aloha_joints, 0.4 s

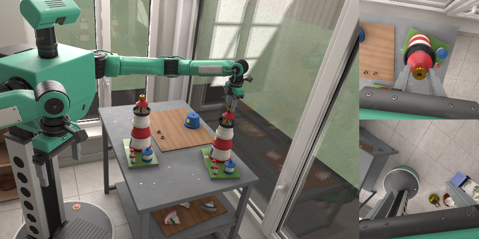R joints 142 73 -120 125 -67 98 -130, 413 -358 427, 0 0 -100, 0 -100 0, 110. L joints 83 45 -64 60 -106 106 55, 721 469 334, 0 1 -100, 68 -73 -1, 37. Torso joints 715. Base. Camera 874 -804 945, -27 83 -50, 93 36 11
[1.454, 0.790, -1.116, 1.050, -1.842, 1.848, 0.953, 0.33, 2.475, 1.272, -2.092, 2.187, -1.169, 1.717, -2.265, 1.00, 0.715, 0.000, 0.000, 0.000]

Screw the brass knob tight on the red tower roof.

[1.430, 0.779, -1.063, 1.049, -1.882, 1.874, 1.849, 0.33, 2.475, 1.272, -2.092, 2.187, -1.169, 1.717, -2.265, 1.00, 0.715, 0.000, 0.000, 0.000]
